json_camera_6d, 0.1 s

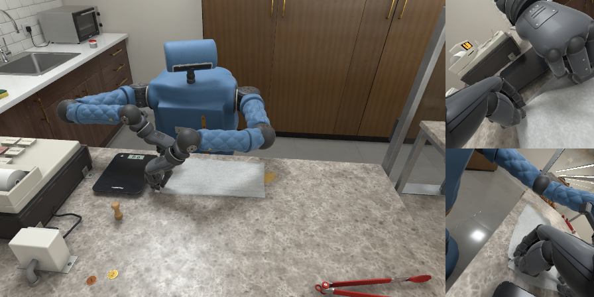R -203 44 1075, 4 83 55, 98 6 -17, 0, tips 17 45 121, 24 56 124, 6 54 123, -14 43 56. L -209 121 960, -3 83 56, 100 6 -3, 0, tips 18 -43 121, 24 -58 124, 6 -55 123, -14 -43 56. Camera 1552, 0 -83 -56
{"right": {"position": [-0.203, 0.044, 1.075], "rotation": [0.177, -0.553, 0.814, 0.983, 0.064, -0.171], "gripper": 0.000, "thumb": [0.017, 0.045, 0.121], "index": [0.024, 0.056, 0.124], "middle": [0.006, 0.054, 0.123], "ring": [-0.014, 0.043, 0.056]}, "left": {"position": [-0.209, 0.121, 0.960], "rotation": [0.059, -0.558, 0.828, 0.998, 0.058, -0.032], "gripper": 0.000, "thumb": [0.018, -0.043, 0.121], "index": [0.024, -0.058, 0.124], "middle": [0.006, -0.055, 0.123], "ring": [-0.014, -0.043, 0.056]}}

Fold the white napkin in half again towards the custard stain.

{"right": {"position": [-0.202, 0.037, 1.071], "rotation": [0.178, -0.554, 0.813, 0.984, 0.072, -0.166], "gripper": 0.000, "thumb": [0.020, 0.064, 0.111], "index": [0.023, 0.043, 0.119], "middle": [0.006, 0.044, 0.118], "ring": [-0.013, 0.043, 0.056]}, "left": {"position": [-0.207, 0.116, 0.954], "rotation": [0.058, -0.558, 0.828, 0.998, 0.055, -0.034], "gripper": 0.000, "thumb": [0.021, -0.063, 0.111], "index": [0.023, -0.043, 0.118], "middle": [0.006, -0.046, 0.118], "ring": [-0.013, -0.043, 0.056]}}
